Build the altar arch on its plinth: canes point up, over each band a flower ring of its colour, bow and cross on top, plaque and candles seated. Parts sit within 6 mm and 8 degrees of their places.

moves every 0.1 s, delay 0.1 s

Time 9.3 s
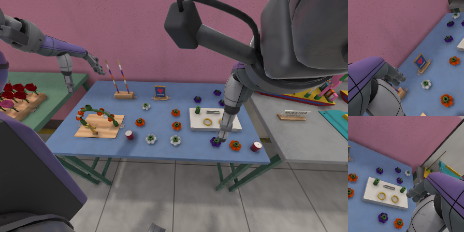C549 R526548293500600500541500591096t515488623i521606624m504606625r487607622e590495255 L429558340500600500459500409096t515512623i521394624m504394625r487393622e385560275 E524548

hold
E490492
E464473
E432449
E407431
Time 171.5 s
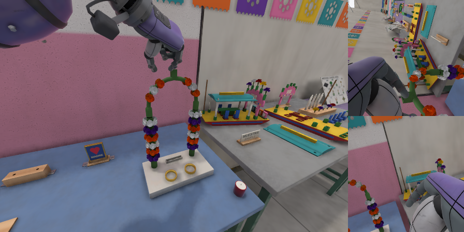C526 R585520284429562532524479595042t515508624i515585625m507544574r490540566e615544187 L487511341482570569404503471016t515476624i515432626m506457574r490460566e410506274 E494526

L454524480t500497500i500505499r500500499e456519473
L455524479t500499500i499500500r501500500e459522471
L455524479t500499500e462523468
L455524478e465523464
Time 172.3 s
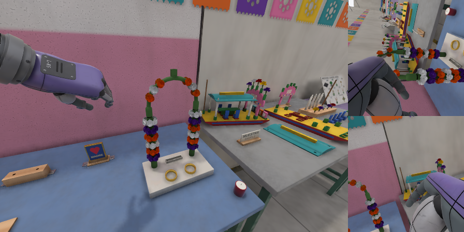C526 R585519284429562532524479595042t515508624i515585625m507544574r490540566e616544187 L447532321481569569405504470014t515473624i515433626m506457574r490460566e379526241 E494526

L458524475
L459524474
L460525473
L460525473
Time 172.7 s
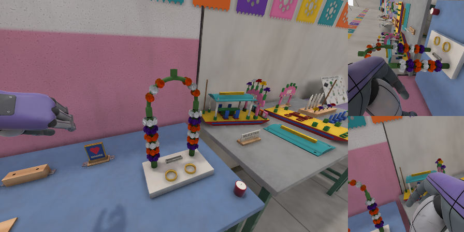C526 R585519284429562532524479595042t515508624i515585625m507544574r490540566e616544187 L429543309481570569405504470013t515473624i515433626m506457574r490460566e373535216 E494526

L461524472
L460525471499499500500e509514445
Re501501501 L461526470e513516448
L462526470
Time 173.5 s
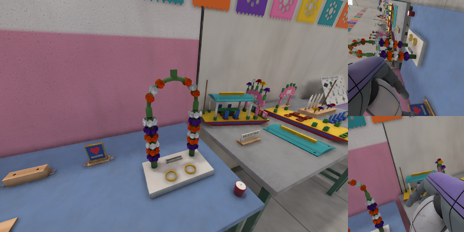C526 R585520284429562532524479595042t515508624i515585625m507544574r490540566e616544188 L396566283481570569405504469013t515473624i515433626m506457574r490460566e386547174 E494526

L464526467e520519477
L464526466
L465527466
L466527466
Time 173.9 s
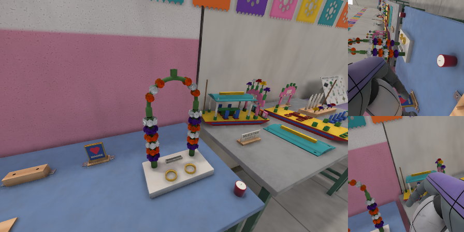C526 R585519284429562532524479595042t515508624i515585625m507544574r490540566e616544188 L380577269480570569405505469013t515473624i515433626m506457574r490460566e394554165 E494526

L468526467
L474521473
L480516479
L490508489
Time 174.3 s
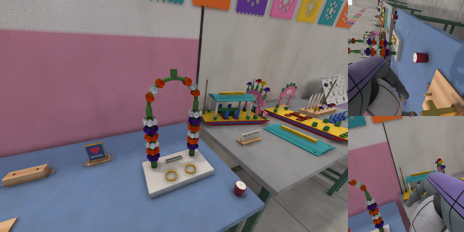C526 R585519284429562532524479595042t515508624i515585625m507544574r490540566e616544188 L368586256480570569405505469013t515473624i515433626m506457574r490460566e398557162 E494526

hold
L500500500
L500500500
L499501501
L498506506499499500500
L497511511499498500500t499498500i500504500
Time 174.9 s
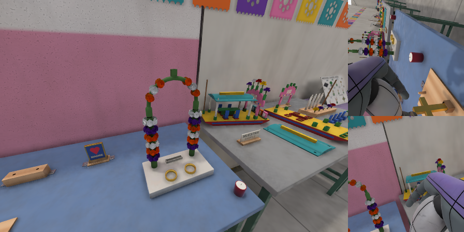C526 R585520284429562532524479595042t515508624i515585625m507544574r490540566e616544188 L367587256480570569405504468013t515473624i515433626m506457574r490460566e398557162 E494526

L497513513499498500500t500496500i501506500
L497511511499499500500t500496500i501506500
L498506506t500496500i501507500
Lt500496500i501506500
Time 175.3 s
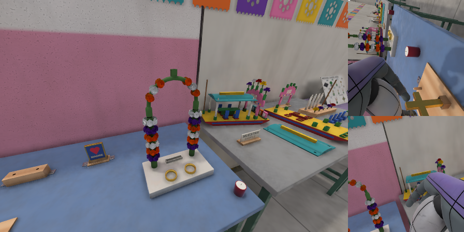C526 R585520284429562532524479595042t515508624i515585625m507544574r490540566e616544188 L366592261479571567406504466007t515470624i516439626m506457574r490460566e395558165 E494526

Lt500496500i501506500
Lt500496500i501507499
Lt500498499i500505498
Lt501493498i501508497m500500498r500500497
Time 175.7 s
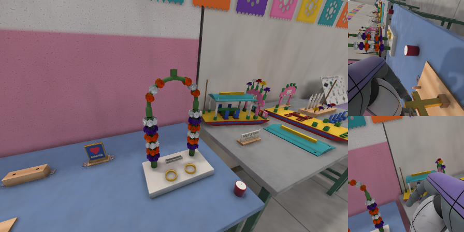C526 R585520284429562532524479595042t515508624i515585625m507544574r490540566e616544188 L366592261479571567406504466003t515468625i517444626m506457574r490460566e395558165 E494526

Lm500500497
Lt501491498i501507498m500500497
L500498500m500500497r500500497
L500488500m500500497
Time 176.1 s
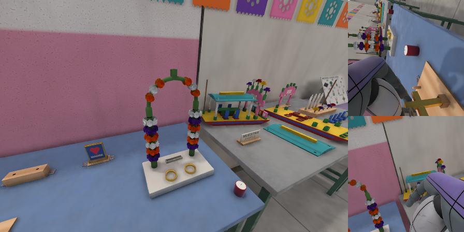C526 R585520284429562532524479595042t515508624i515585625m507544574r490540566e616544188 L366592261479571567406504466002t515467624i516444626m506456571r490460563e395558165 E494526

L502475501
L506467504t500493498i501508497m500500497r500499497
L512464509
L521464516m500500497
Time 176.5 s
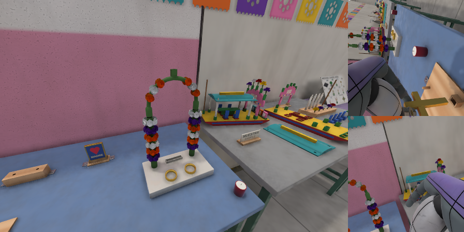C526 R585520284429562532524479595042t515508624i515585625m507544574r490540566e616544188 L368581262478571567406503466002t515467624i516444626m506456568r490459560e394554165 E494526

L530464522r500499498e493493506
L534466525
L536466526
L535468525
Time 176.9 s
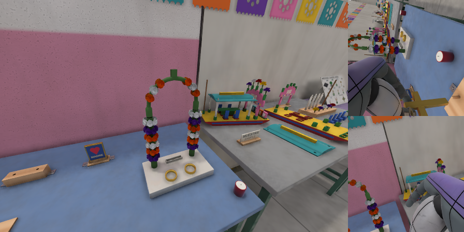C526 R585520284429562532524479595042t515508624i515585625m507544574r490540566e616544188 L381566272478571567406503466002t515467624i516445626m506456565r490458557e390549169 E494526

L536467525
L535468525
L535468525
L536467526
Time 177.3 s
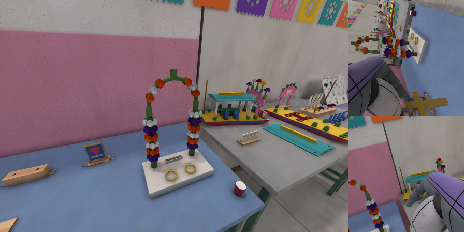C526 R585520284429563532525479595042t515508624i515585625m507544574r490540566e616544188 L397551283478571567406503466002t515467624i516445626m506456565r490458557e382542179 E494526

L536467526
L535468525
L536468526
L536468526
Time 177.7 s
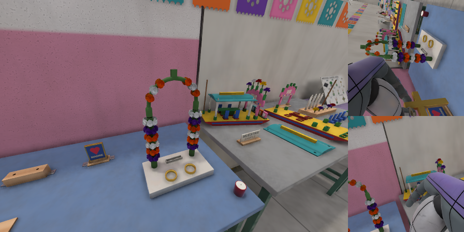C526 R585520284429563532525479595042t515508624i515585625m507544574r490540566e616544188 L412537294478571567406503466002t515467624i516445626m506456565r490458557e375536199 E494526

L537468526
L536469526
L537469526e507481563
L537469526
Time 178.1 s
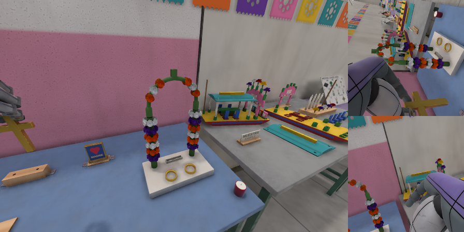C526 R585520284429563532525479595042t515508624i515585625m507544574r490540566e616544188 L428523305479571567406504466002t515467624i516445626m506456565r490458557e375530228 E494526

L538469526
L539471527
L539472528
L539473528
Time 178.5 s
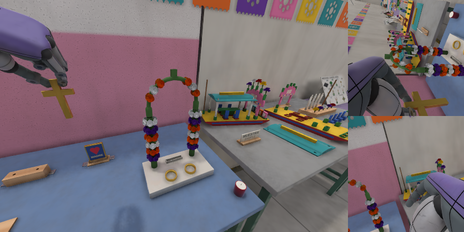C526 R585520284429563532525479595042t515508624i515585625m507544574r490540566e616544188 L445510317479572567406503466002t515467624i516445626m506456565r490458557e385519252 E494526

L538474527e532474535
L540474528e535473531
L541475529
L541479529
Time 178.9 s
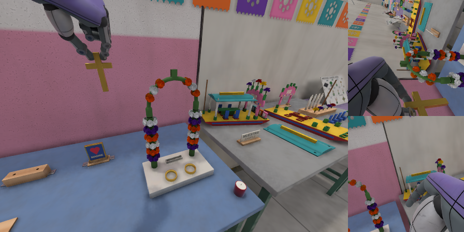C526 R585520284429563532525479595042t515508624i515585625m507544574r490540566e616544188 L462498329478572566406503466002t515467624i516445626m506456565r490458557e401507267 E494526

L541480529
L542482530
L543485531
L544491531e546487514
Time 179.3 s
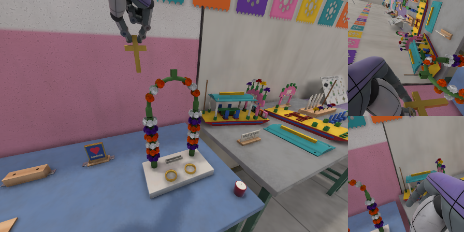C526 R585520284429563532525479595042t515508624i515585625m507544574r490540566e616544188 L481490342478572566406503466002t515467624i516445626m506456565r490458557e421499277 E494526

L542496530e545490511
L535500525502500499500e537495509
L526504519
L513504511
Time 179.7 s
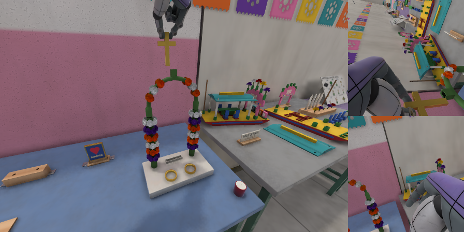C526 R585520284429563532525479595042t515508624i515585625m507544574r490540566e616544188 L498489354478571567406504466002t515467624i516445626m506456565r490458557e438496280 E494526

L503502504t502492498i501506498m500499499
hold
hold
L500502500499498501500
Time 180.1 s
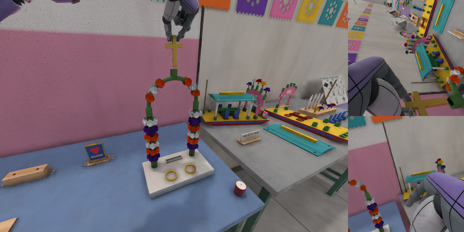C526 R585520284429562532524479595042t515508624i515585625m507544574r490540566e616544188 L500489356479571567406504466002t515467624i516444626m506455565r490458557e439497281 E494526

L499504500497497502500
L500506500
L500509500499499501500
L499510500
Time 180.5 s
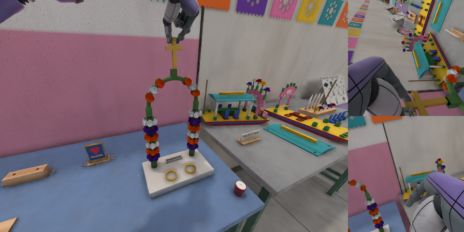C526 R585520284429562532524479595042t515508624i515585625m507544574r490540566e616544188 L500491356476572565407502463002t515467624i516444626m506455565r490458557e440497281 E494526

L500511500
hold
hold
hold
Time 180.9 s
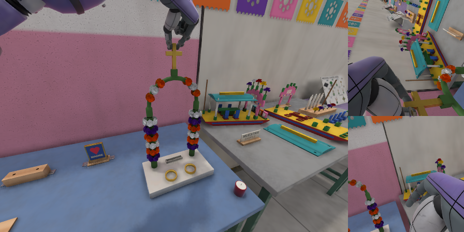C526 R585520284429562532524479595042t515508624i515585625m507544574r490540566e616544188 L500495356475572565407501463002t516467624i516444626m506455565r490458557e439498282 E494526

L500501500
L500503500t500494498i501505498
Lt500498500i500502500
L500502500t500501500i500499500
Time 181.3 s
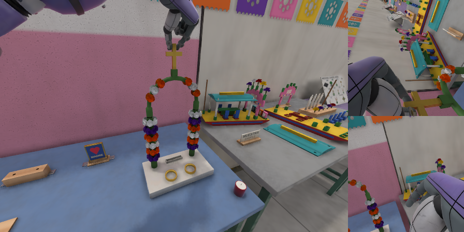C526 R585520284429562532524479595042t515508624i515585625m507544574r490540566e616544188 L500495356475572565407501463002t516467624i516444626m506455565r490458557e438499282 E494526

Lt500502500i500499500
Lt500502500i500498500
Lt500502500i499497500
Lt500505500i499493500m500500502r500501501
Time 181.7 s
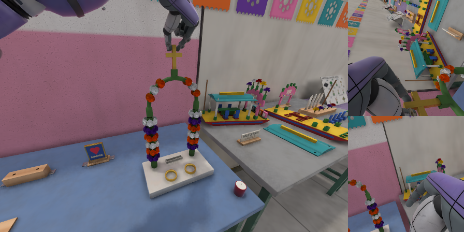C526 R585520284429562532524479595042t515508624i515585625m507544574r490540566e616544188 L500496356475572565407501463006t515469625i516442626m506455565r490458557e438499282 E494526

Lt500510500i499488500m500501505r500501505
Lt500507500m500500504
Lt500503500m500501506r500501506
Lm500501504r500501504
